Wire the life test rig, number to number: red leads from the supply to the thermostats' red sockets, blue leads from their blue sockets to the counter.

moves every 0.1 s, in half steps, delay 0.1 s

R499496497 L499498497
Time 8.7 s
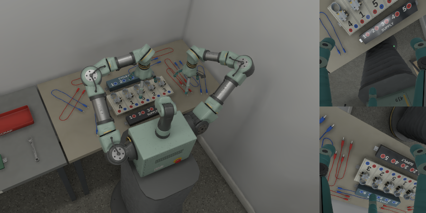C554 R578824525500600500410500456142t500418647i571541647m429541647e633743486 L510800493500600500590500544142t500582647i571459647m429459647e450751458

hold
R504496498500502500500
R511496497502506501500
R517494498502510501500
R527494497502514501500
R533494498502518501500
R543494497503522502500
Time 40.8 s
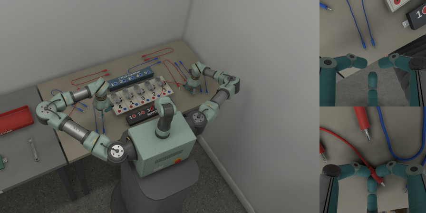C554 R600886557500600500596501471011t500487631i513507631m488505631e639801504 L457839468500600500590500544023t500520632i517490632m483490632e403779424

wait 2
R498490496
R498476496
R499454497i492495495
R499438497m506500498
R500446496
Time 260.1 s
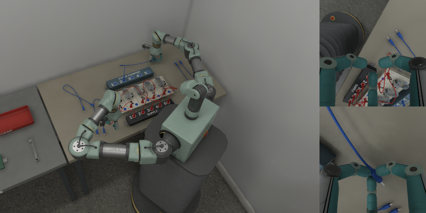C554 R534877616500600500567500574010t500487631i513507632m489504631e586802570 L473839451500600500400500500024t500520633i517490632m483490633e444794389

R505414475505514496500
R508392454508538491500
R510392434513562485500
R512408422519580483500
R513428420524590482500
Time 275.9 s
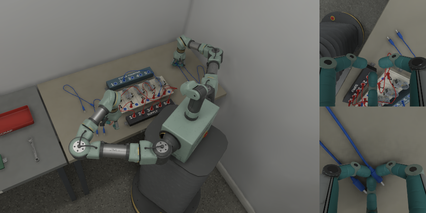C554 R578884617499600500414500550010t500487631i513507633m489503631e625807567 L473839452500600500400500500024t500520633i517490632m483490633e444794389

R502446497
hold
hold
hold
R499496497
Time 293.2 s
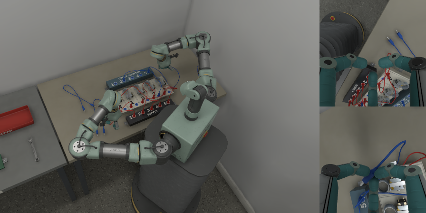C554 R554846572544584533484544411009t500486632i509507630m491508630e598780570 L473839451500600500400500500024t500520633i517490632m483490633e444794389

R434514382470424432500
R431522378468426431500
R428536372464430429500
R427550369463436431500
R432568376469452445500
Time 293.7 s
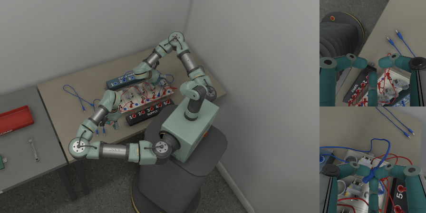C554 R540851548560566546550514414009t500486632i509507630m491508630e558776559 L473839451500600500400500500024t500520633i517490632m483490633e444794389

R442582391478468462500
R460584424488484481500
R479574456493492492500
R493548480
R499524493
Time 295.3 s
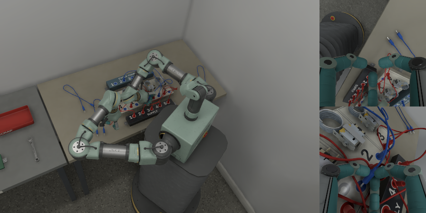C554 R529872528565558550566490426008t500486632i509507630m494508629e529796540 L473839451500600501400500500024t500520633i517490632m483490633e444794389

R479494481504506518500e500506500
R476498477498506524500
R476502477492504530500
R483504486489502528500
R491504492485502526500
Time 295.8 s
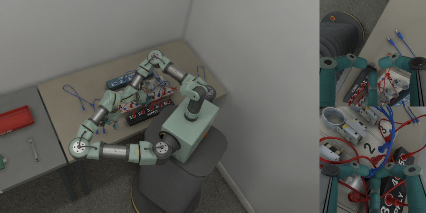C554 R525872525559565547564498423008t500485633i510507630m496509630e531796541 L473839451500600501400500500024t500520633i517490632m483490633e444795389

R498504499480500528500t500508496i494495497m501494498
R502504501475500532500
R503504502473500535500
R506502501470500536500
R507502499469500538500
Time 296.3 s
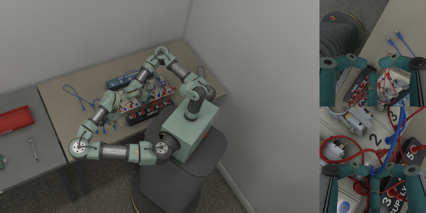C554 R523873524544582536564500423007t500485633i510507631m496507629e541798551 L473839451500600501400500500024t500520633i517490632m483490633e444795389

R507500499469500538500
R507500499469500538500
R504498500469500538500
R503498502469500538500
R504498505470500536500
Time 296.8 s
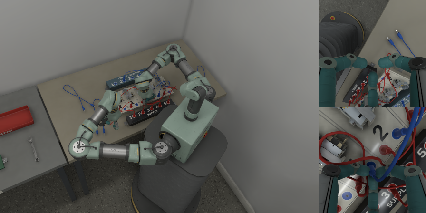C554 R523873523520597517564501423006t500486633i509508632m495505629e560803563 L473839451500600501400500500024t500520633i517490632m483490633e444795389

R505498507476500530500
R506498510483500522500
Rt500508496i493492495m503497498
hold
R501498503
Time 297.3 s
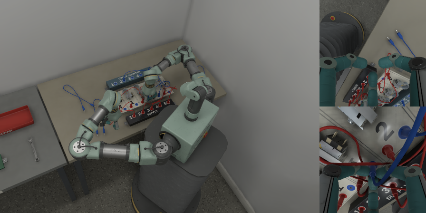C554 R523873524501600501564501423006t500487633i509509632m494505630e576808568 L473839451500600501400500500024t500520633i517490632m483490633e444795389

Rt500507496i494492495m503497498
Rt500506497i496493497m502498499
Rt500505497i497493497m501499500
R503498499m500499500
hold
Ri497493497
hold
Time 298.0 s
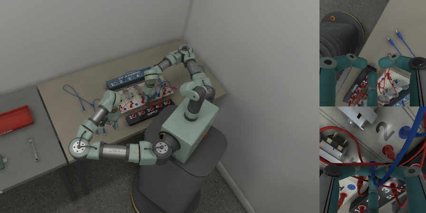C554 R523873524500600501564501423006t500487634i508510633m494505631e577808568 L473839451500600501400500500024t500520633i517490632m483490633e444795389

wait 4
Rt500504497i497495497
R502498501t500502498i499496498m498500500
R501500503t500499498i503498499m494502501
Rt500497499i505500500m492503502
Rt500497499i505500500m493503502
Rt500497500i505499501
Ri505497501
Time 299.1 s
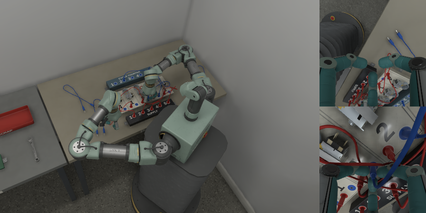C554 R523873525500600501564501423015t500484632i512511632m487508632e577808568 L473839451500600501400500500024t500520633i517490632m483490633e444795389

Ri505497501m498501501
R500494500
R502484501i503497500
R502474501t500505500i497497500m504498500
R503476499i496497500
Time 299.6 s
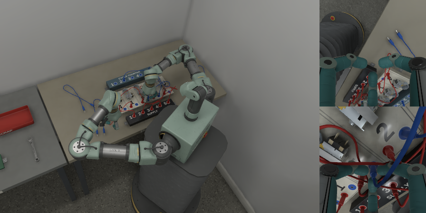C554 R523872525500600501564501423018t500483632i516508633m485509633e577808568 L473839451500600501400500500024t500520633i517490632m483490633e444795389

Ri495498500m505497499
Rt500504498i494497496m506496496
Rt500511492i485492487m515491487
R501496498t500514489i482489483m518489483
R501498498t500509494i488493491m511494491
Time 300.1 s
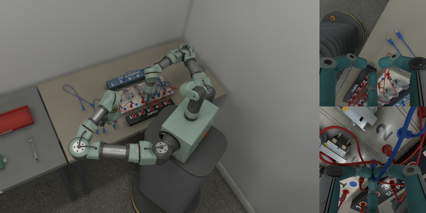C554 R523870525500600501564501423002t500490631i508505630m493504630e578806569 L473839451500600500400500500024t500520633i517490632m483490633e444795389

R501502498t500505497i493496495m507496496
R501508498t500504498i495497497m505497498
R501516498t500503498m504498498
R501522498t500503499i495497498
R503526499i495497498
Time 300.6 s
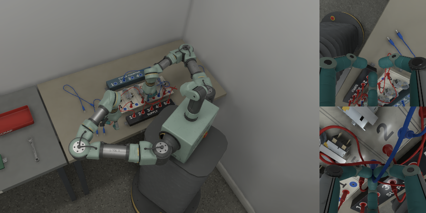C554 R523871525499600501564501423003t500490631i509505631m493504630e577806569 L473839451500600501400500500024t500520633i517490632m483490633e444795389

R503528499
R504528500498500499500t500504499i494496497m506497497
Rt500505497i492495495m507496495
Rt500506498i491494495m508495495
Rt500507497i490494494m509494494
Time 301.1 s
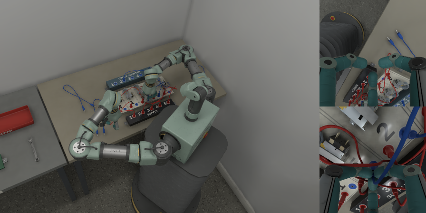C554 R523872525499600501564501423003t500491630i509506630m492505630e578808568 L473839451500600501400500500024t500520633i517490632m483490633e444795389

R503518499t500508496i489493493m511493493
Ri488492492m511493492
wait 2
R503512499500500500500t500505497i491494494m508495494 L488498484
R503502499t500494502i502501500m497502500 L467498461
R502496501502500501500t500483504i514507502m485508502 L440498427
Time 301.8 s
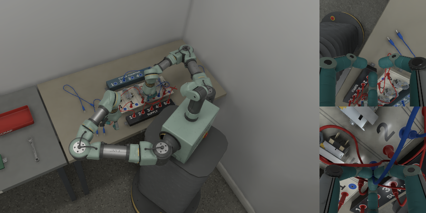C554 R523872525499600501564501423003t500491630i509506630m492505630e577808568 L473839451500600501400500500024t500520633i517490632m483490633e444795388

R500492500t500479503i518510503m481511503 L418496398
R501482498t500483502i519510503m480511503 L407496380
R502470497t500495501i512506502m488506502 L406494378
R504454498t500507500i498498501m502498501 L421496393497500501500
R503438499i496497500m508495500 L436496418
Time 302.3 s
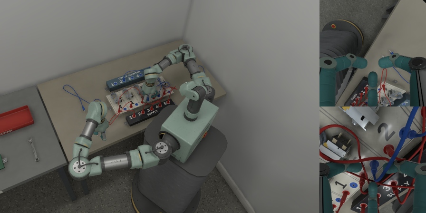C554 R523870525499600501564502423044t500470633i525515632m473516632e577806569 L456839431500600501400500500024t500520633i517490632m483490633e449794362

R504418500i491495500m509494500 L458498448
R502398501t500504500i496498500m505497500 L480498475
R503388499t500502500i496498500m503498500
R503388499498500499500t500505496i492495495m509495494
R504404498t500501500i498499500m501500500
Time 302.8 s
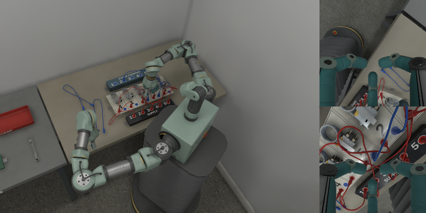C554 R523853525499600501564502423026t500479633i519511633m481510633e577796569 L447839420500600500400500500024t500520633i517490632m483490633e453793351

R504424498t500505497i492495495m508495495
R503452499t500498502i503501503m497502503
R503474499t500498501m497502502
hold
Ri502502501
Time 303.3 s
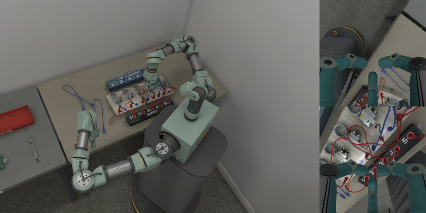C554 R523839524499600501564501423019t500481632i515508632m485508632e578787568 L448839420500600499400500500024t500520633i517490632m483490633e453793351

hold
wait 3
R503500502
R505500503
hold
hold
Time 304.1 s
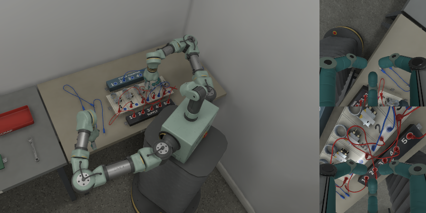C554 R523839525499600501564501423024t500480633i517510633m483510633e578787568 L448839420500600499400500500024t500520633i517490632m483490633e453793351

hold
hold
B501502498
B503509492
B507520483
L496500495 B512531473
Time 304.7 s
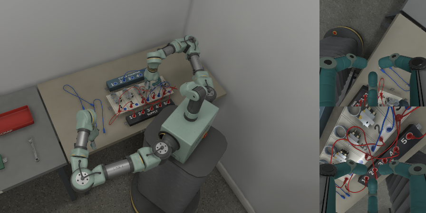C554 R524839525499600500563501422024t500480633i517510633m483510633e578787567 L446838421500600499400500502024t500520633i517490632m483490633e452793352

B517540465
B520549458
B523555453
B525559449
B526561446
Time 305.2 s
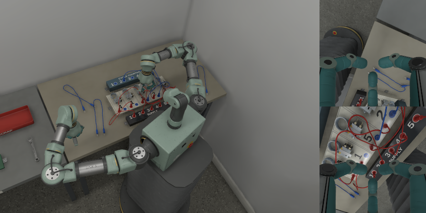C554 R514839517500600501551501414024t500480633i517510633m483510633e576787554 L422839426500600499401500516024t500520633i517490632m483490633e422793357

B526561446
B525559448
B523555452
B520549457
B517541463
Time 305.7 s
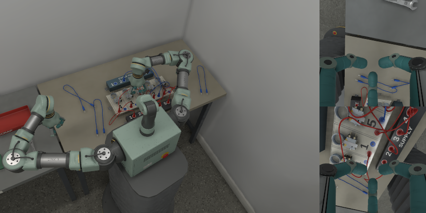C554 R502839511500600501533501406024t500480633i517510633m483510633e570787535 L395839439500600499406500534024t500520633i517490632m483490633e381793371

B513532471
B509522481
B504511491
hold
hold
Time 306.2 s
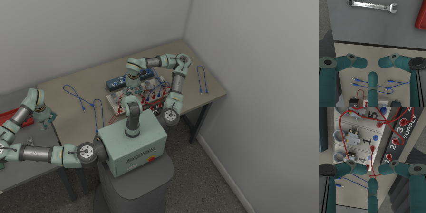C554 R497839510500600501526501403024t500480633i517510633m483510633e566788526 L384839446500600499409500542024t500520633i517490632m483490633e362793381

hold
hold
hold
R475502474500480500500
R455506449500458500500
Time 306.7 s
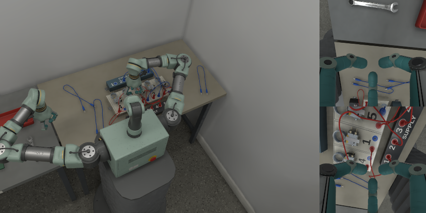C554 R498839509500600501526501404024t500480633i517510633m483510633e566787526 L385839445500600499409500541024t500520633i517490632m483490633e362793381

R429512418500430500500 L505496499
R410518400500410500500
R398526389500398500500
R393530384500392500500
R392536383500390500500
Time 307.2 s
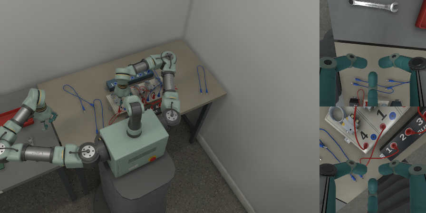C554 R481843492500600501573501432024t500480633i517510633m483510633e544787528 L385839445500600499409500542024t500520633i517490632m483490633e362793381

R393544381498390499500
R393556381498396499500
R393566384497404501500
R404580395499424502500
R419590412499444502500
